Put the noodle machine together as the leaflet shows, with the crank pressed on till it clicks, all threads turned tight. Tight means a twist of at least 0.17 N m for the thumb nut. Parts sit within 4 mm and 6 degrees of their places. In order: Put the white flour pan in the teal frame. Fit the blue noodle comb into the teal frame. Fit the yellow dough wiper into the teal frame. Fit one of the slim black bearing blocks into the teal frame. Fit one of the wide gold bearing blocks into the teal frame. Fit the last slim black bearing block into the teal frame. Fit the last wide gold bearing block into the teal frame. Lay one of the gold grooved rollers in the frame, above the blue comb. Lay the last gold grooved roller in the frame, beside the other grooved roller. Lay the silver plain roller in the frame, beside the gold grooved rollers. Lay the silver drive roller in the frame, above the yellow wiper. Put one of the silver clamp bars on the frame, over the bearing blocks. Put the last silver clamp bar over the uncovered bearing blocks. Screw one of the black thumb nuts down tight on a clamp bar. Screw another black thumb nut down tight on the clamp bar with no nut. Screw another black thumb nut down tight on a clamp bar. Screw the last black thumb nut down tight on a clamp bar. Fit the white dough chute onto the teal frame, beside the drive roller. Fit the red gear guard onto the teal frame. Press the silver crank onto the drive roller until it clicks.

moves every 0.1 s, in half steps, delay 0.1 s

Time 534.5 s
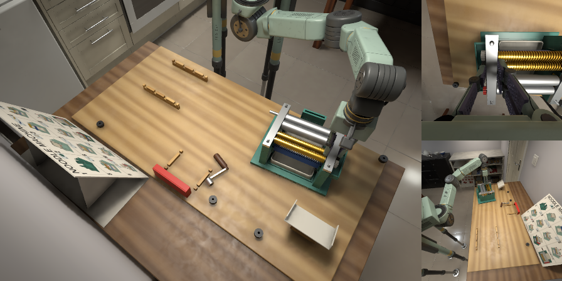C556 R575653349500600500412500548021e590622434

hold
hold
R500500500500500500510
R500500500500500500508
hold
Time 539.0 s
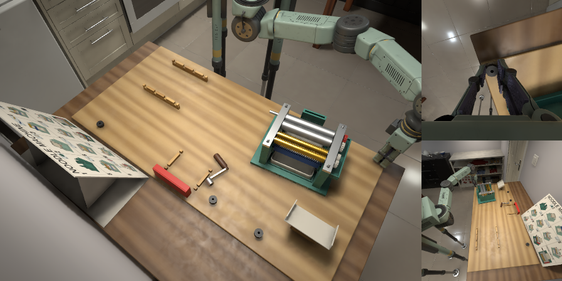C556 R625683359500600500422500438023e604635446

R483452505500482500500
R463432511500460500500
R443422516500438500500
R431414519500424500500
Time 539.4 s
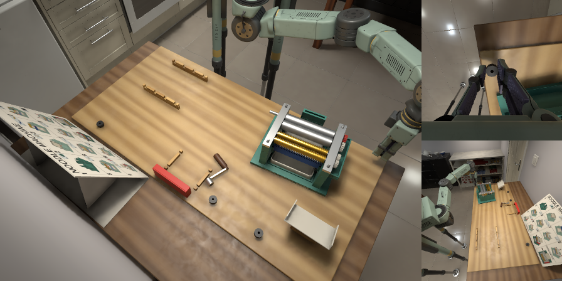C556 R620672361500600500437500422023e604631448

R425410522502416501500e490452515
R423410522502414501500
R425416522500416503500
R427434520500418503500
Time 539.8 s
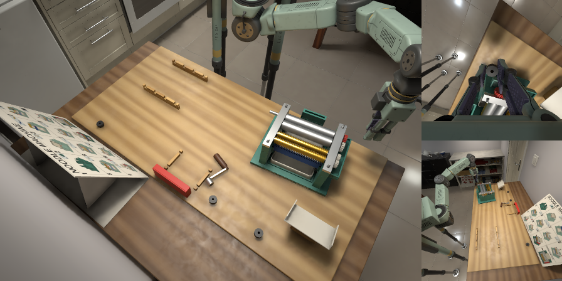C556 R606655365501600500487500401023e602620452

R430456520502420501500
R439478515502432501500
R453496513502446501500e501494508
R470512509499464502500e510514503
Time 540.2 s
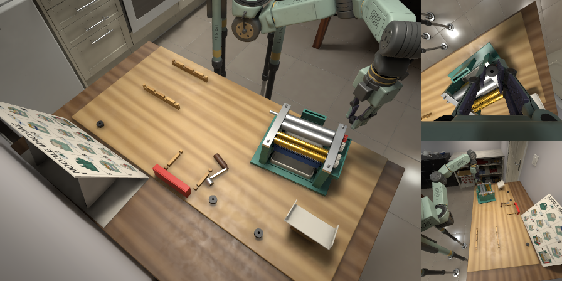C556 R589645369501600500547500412023e599611455

R487522503499484502500e513524500
R496516502502494501500e507516498
hold
R500500500500500500500
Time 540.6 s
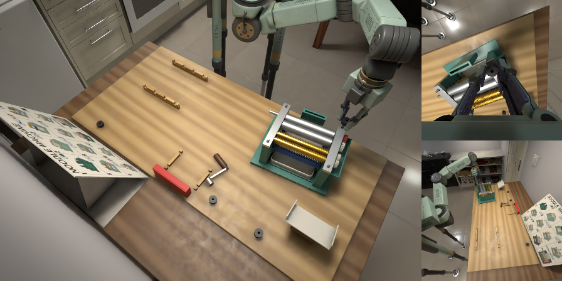C556 R587648370500600500557500418023e601614455

hold
hold
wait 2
R500502500500492500500
R500506500500484500500
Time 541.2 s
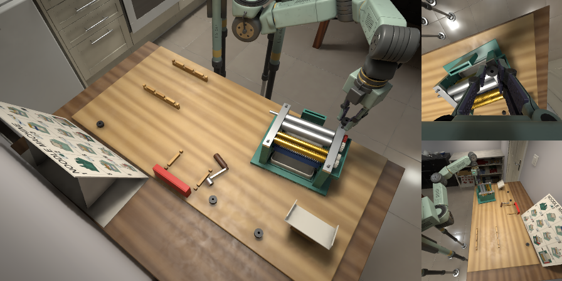C556 R587648370500600500558500418023e601614455

R500508500500480500500
R500508500500474500500
R498508499500466500500
R498508499500462500500
